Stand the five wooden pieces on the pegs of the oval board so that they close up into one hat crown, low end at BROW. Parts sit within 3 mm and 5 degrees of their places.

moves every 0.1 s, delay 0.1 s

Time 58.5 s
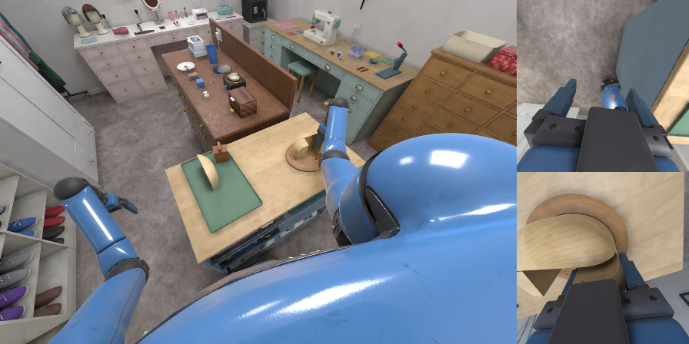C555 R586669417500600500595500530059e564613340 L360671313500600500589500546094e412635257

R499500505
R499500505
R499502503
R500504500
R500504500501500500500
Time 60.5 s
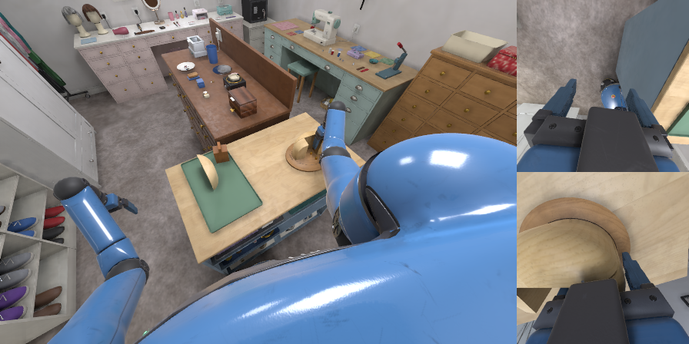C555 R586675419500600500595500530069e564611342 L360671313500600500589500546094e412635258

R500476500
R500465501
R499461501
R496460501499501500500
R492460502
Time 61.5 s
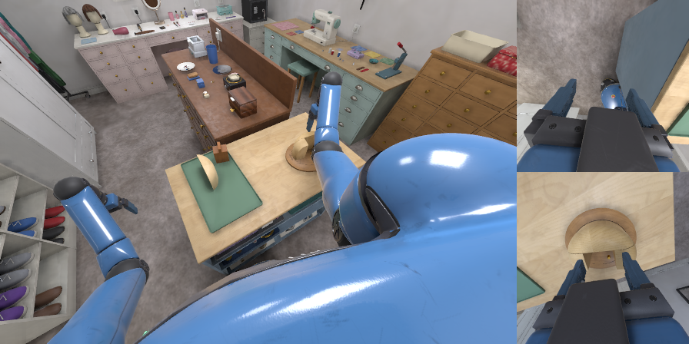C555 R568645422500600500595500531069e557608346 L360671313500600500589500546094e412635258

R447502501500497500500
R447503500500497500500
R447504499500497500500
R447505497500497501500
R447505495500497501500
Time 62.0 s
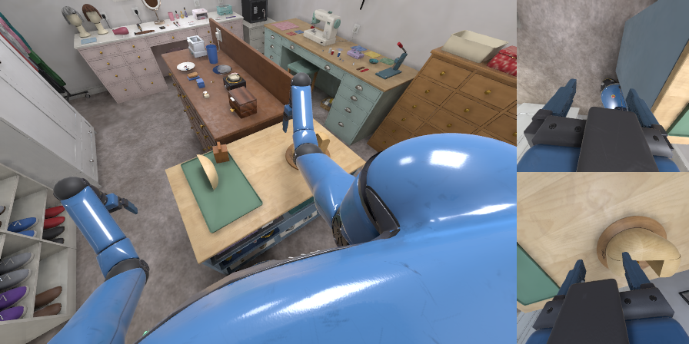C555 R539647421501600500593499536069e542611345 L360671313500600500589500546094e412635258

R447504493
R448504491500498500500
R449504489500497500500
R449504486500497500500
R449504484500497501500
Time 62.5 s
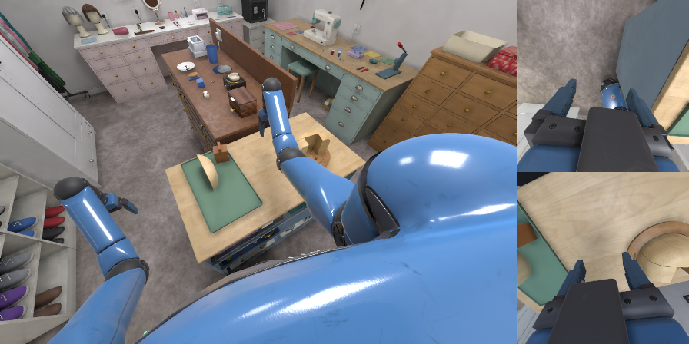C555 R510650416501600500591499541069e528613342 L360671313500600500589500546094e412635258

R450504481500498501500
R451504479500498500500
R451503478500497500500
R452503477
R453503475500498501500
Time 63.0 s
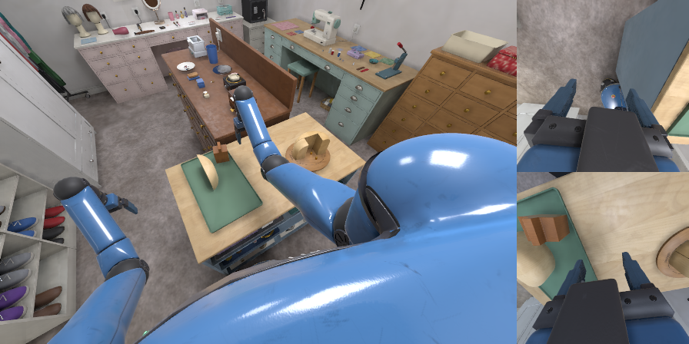C555 R482652405501600500589499545069e515616336 L360671313500600500589500546094e412635258

R454503474500497500500
R454502474500497500500
R454502473500497501500
R454503473
R456505474499498500500
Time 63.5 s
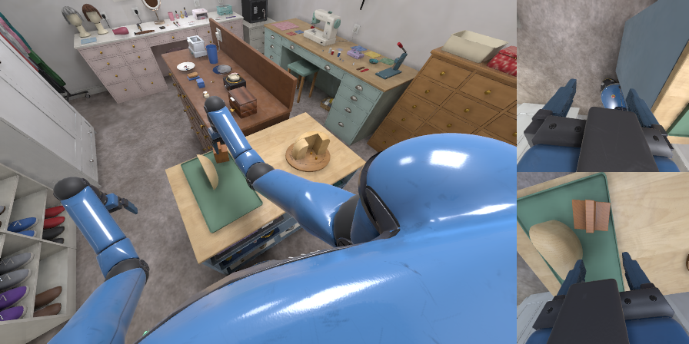C555 R457654391500600500587500549069e503617328 L360671313500600500589500546094e412635258

R459506476500498500500
R465507479500498500500
R473505484
R484503490
R494502496
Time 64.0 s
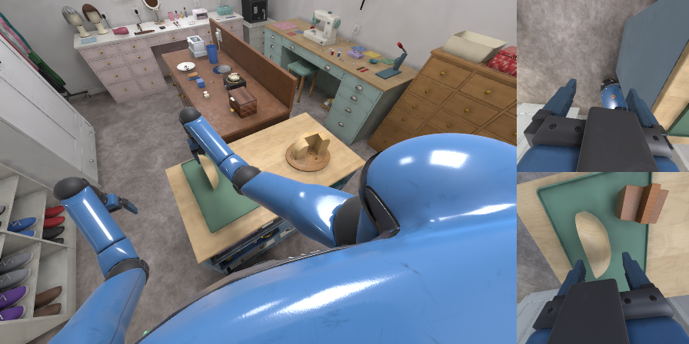C555 R438657379501600500586499552069e492614323 L360671313500600500589500546094e412635258

hold
hold
hold
hold
R500515499500500501500
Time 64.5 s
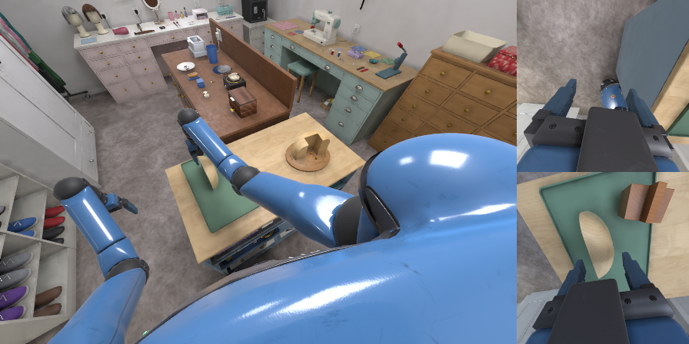C555 R437657379501600500586500552069e491613322 L360671313500600500589500546094e412635257

R501531498
R501539499
R500538500
R500533500
R500524500
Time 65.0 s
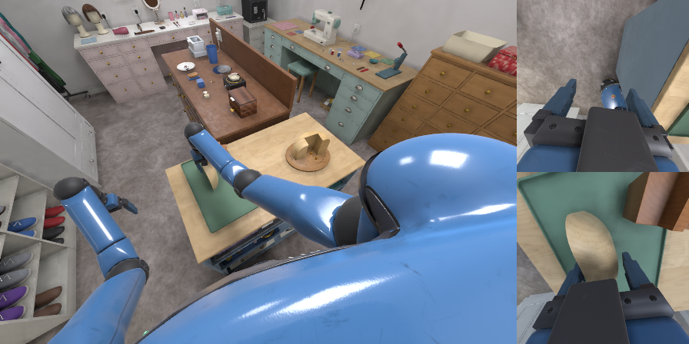C555 R437675378500600499586500552069e493616321 L360671313500600500589500546094e412635257

R500511499
R500503499
hold
hold
R500499500500500500471
hold
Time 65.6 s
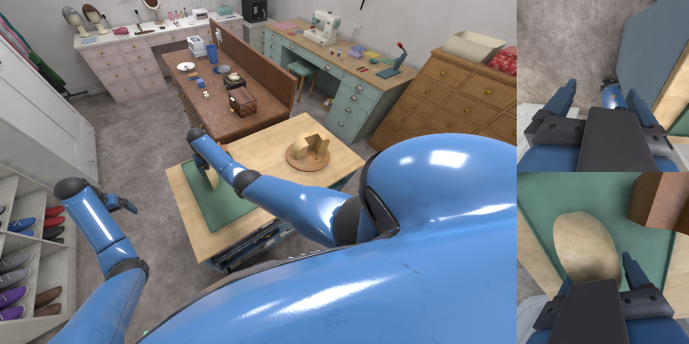C555 R437679378500600500586500552069e493616321 L360671313500600500589500546094e412635258

hold
hold
hold
hold
hold
hold
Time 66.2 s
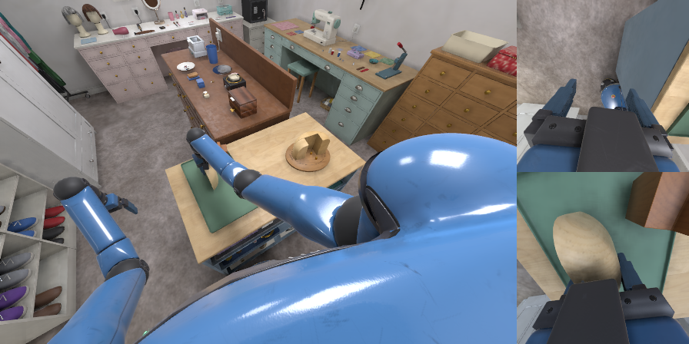C555 R437679378500600500586500552054e493616321 L360671313500600500589500546094e412635258

R500497500 L500497500
R500491500e501493500 L500491500e500491500
R500482500e501484500 L500482500e500483500
R500474500e501480499 L500476499e500479500
R501472499e501481499 L501475498e499479500
R501475499e501481499 L501477499e500480500
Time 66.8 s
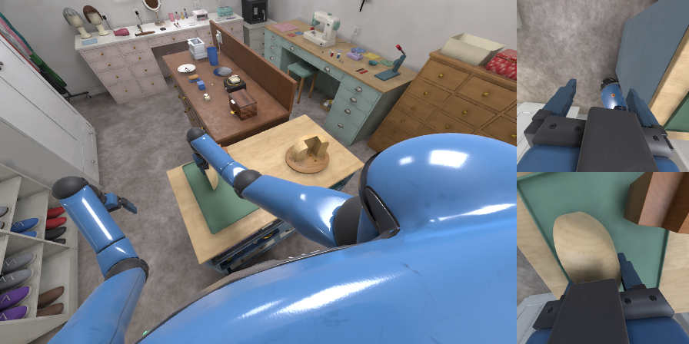C555 R437678378500600500586500552054e493616321 L360670313500600500589500546094e412635257

R500480500e500481500 L500481500e500480500
R500487500e500481500 L500488500e501482499
R500494500e500489500 Le501490498
hold
hold
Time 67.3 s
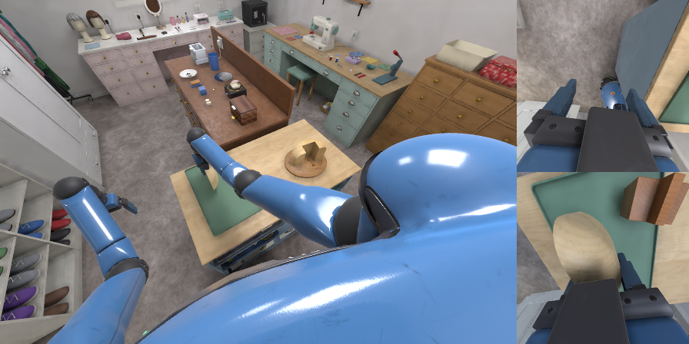C555 R437680378500600500586500552054e493616321 L360671313500600500589500546094e412635257

hold
hold
R515498497500504500500
R531498493500510500500
R544499491500514500500
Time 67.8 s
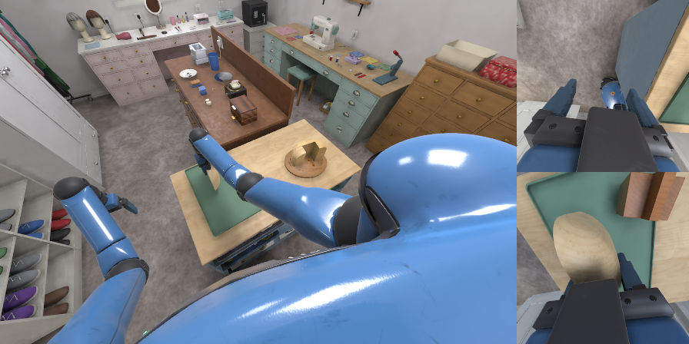C555 R442679378500600500588500548054e495619320 L360671313500600500589500546094e412635257

R551499491500517500500
R554499492500519500500
R554499495500520500500
R554499497500521500500
R554499498499521499500
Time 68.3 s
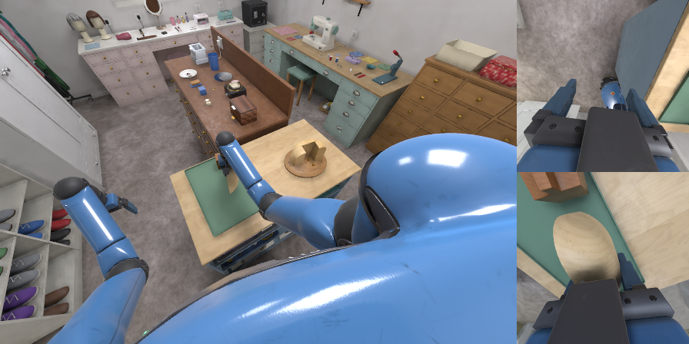C555 R469679374499600501599501516054e513636311 L360671313500600500589500546094e412635258

R554500499499522499500
R553501500500522500500
R554502500500522500500
R554502500500523500500
R554503500500523499500
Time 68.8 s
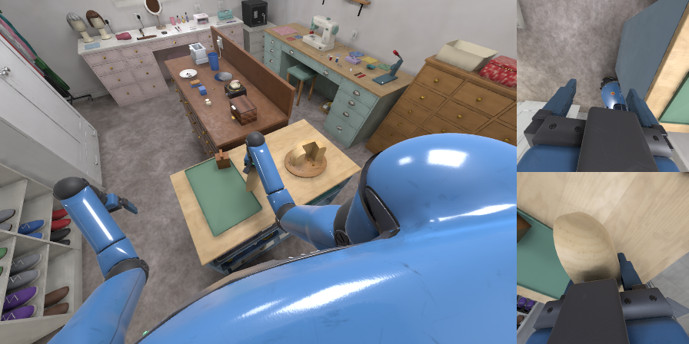C555 R499680374499600500597501474054e528643304 L360671313500600500589500546094e412635257

R553503501500522499500
R553502502500521500500
R553500504500521500500
R553498506500521499500
R553497509500521499500
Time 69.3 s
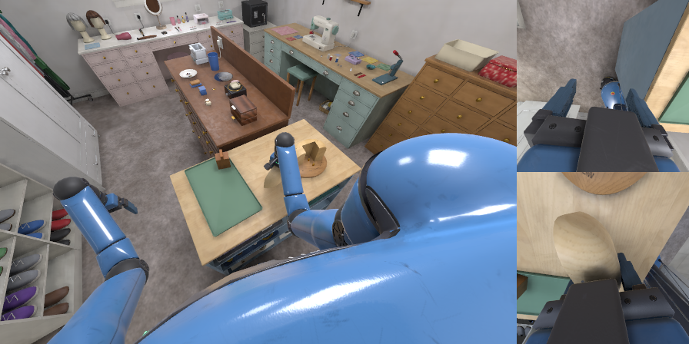C555 R528682376499600500578501437054e538646300 L360671313500600500589500546094e412635257

R552496511500520500500
R552494513500520500500
R551494516500519500500
R549496518500518499500
R546499522500517499500
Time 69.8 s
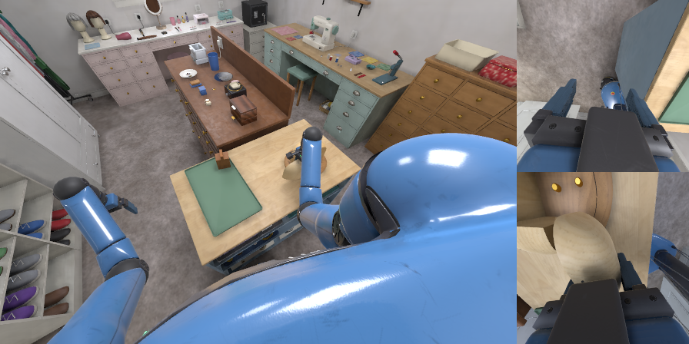C555 R557680384499600500549500413054e547644306 L360671313500600500589500546094e412635257

R541502526500515500500
R531504527501510500500
R520504525501505499500
R511503521
R506501515
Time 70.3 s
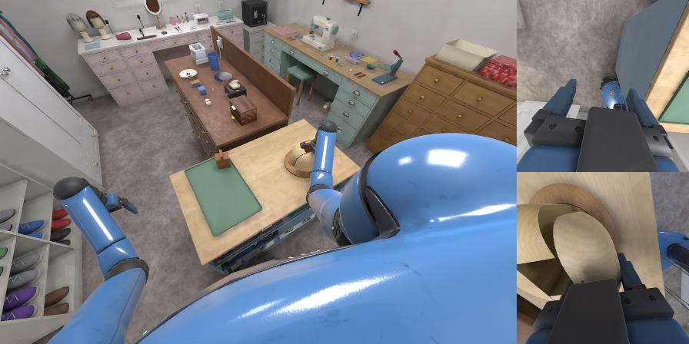C555 R574683397500600500530500405054e555636319 L360671313500600500589500546094e412635257

R502500508501500500500
hold
hold
L500499499
hold
R499498502
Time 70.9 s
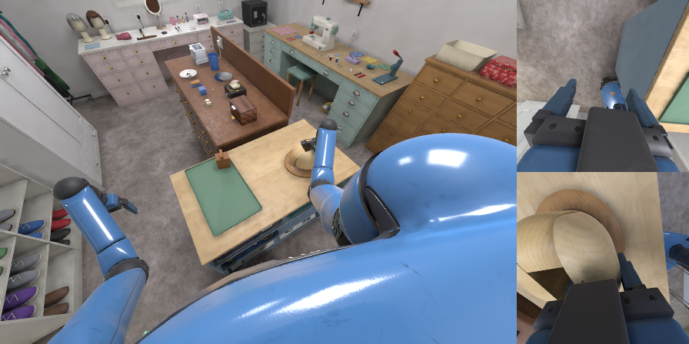C555 R575683400500600500530501405054e556633323 L360671313500600500589500546094e412635257

R499499504499500499500
R499500503
R499502502
R500503500
R500502499
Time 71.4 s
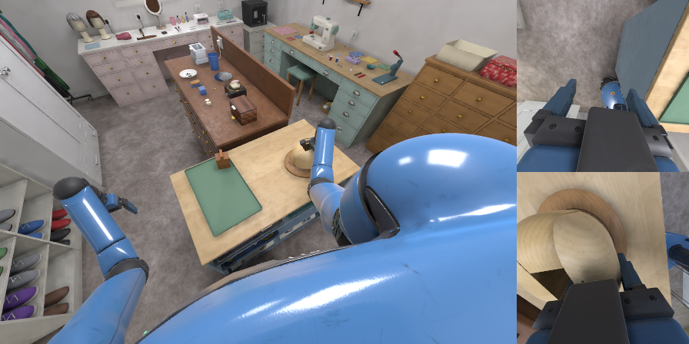C555 R575684401501600499530499405054e556632324 L360671313500600500589500546094e412635257

R500503499
R500503499
R500503499
R500503499
R500503499
